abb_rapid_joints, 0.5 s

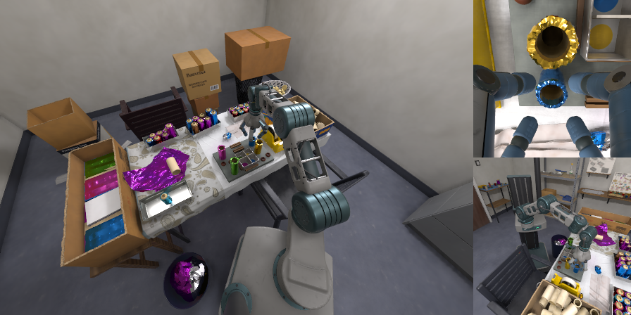R joints -4 -31 53 59 0 68 -59, 644 302 103, 0 0 -100, -6 100 0, 55, tips 0 -37 157, 37 0 157, 0 37 157, -37 0 158. Torso joints 542. Base. Head 19 54. Camera 9 186 765, 56 19 -81, 32 -95 0
MoveAbsJ [-3.7,-31.1,53.4,59.1,0.1,67.6,-58.5], vmax, fine, tool0;
g_MoveTo 55.3;
Set_thumb [0.0,-37.1,157.3];
Set_index [37.4,0.0,157.4];
Set_middle [0.0,37.2,157.5];
Set_ring [-37.3,0.0,157.6];
Set_torso [542.5];
Set_base [0.0,0.0,0.0];
Set_head [18.5,54.2];

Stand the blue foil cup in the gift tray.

MoveAbsJ [-3.3,-31.6,55.4,60.5,0.1,64.4,-58.5], vmax, fine, tool0;
g_MoveTo 55.2;
Set_thumb [0.0,-36.4,157.4];
Set_index [37.5,0.0,157.3];
Set_middle [0.0,36.9,156.7];
Set_ring [-37.1,0.0,157.8];
Set_base [0.1,0.0,0.0];
